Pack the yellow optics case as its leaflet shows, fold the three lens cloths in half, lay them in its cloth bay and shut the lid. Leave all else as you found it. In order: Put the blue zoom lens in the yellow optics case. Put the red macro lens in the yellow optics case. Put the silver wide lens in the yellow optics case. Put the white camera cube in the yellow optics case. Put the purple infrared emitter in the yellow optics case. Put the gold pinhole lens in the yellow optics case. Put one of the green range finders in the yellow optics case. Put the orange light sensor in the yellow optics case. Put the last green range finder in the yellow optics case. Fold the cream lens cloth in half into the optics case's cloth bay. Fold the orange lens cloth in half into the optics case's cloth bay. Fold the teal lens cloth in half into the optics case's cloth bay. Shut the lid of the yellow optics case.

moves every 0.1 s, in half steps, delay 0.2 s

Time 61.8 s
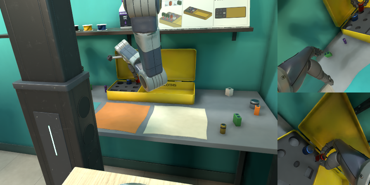C524 R492601534523597505518490598018t515529625i524561625m506562625r490543556l478542551e511571437 L402596534501600500449500414096t515512623i521394624m504394625r487393622l472396602e408575447

R502506499
R502508499
R502508499
R501508497
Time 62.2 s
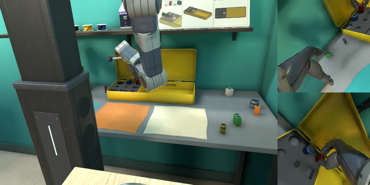C524 R493603535523597505518490598018t515529625i524561625m506562625r490543556l478542551e511571437 L402596534501600500449500414096t515512623i521394624m504394625r487393622l472396602e408575447

R501510497
R501512497
R501498497
hold
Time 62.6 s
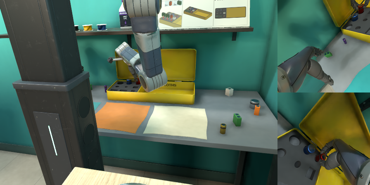C524 R493604535523597506518490598018t515528625i523560625m506562625r490543556l478542551e511571436 L402596534501600500449500414096t515512623i521394624m504394625r487393622l472396602e408575447

hold
hold
R501498497
hold
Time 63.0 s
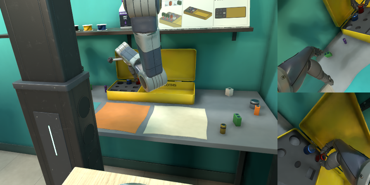C524 R493604535523597505518490598018t515528624i523560625m506562625r490543556l478542551e511571437 L402597535501600500449500414096t515512623i521394624m504394625r487393622l472396602e408575447

hold
hold
hold
R501498497501500502500
hold
